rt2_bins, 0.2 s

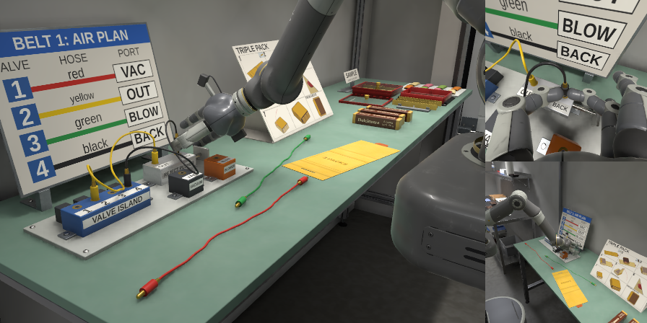R 772 -143 76, 75 34 -56, 40 -92 -2, 6, tips 0 -17 159, 30 93 177, 0 12 161, -30 93 177. Camera 14 598 406, 57 -75 -34, -79 -61 1

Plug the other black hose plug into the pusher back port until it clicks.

0 127 128 124 128 128 128 255 128 128 128 128 128 128 128 128 128 128 128 128
